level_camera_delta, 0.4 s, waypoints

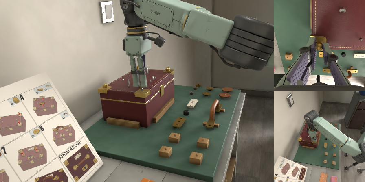R -6 242 771, 0 100 0, 42 0 91, 13. Camera 1223, -3 34 94, 100 8 0

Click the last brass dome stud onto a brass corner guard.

R500516500500500500487
